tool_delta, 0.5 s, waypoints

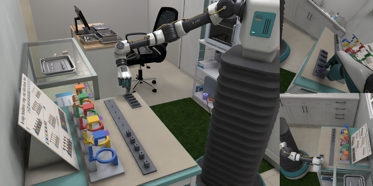R -73 630 1203, 5 99 -12, 25 -13 -96, 0, tips 15 38 124, 16 53 126, 7 44 74, -10 40 66, -21 39 60. Base. Camera 686, 0 48 88, 100 1 0

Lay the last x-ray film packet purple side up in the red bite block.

R501501493t501512496i502487495m500500494r500500494l501501495 B500500500
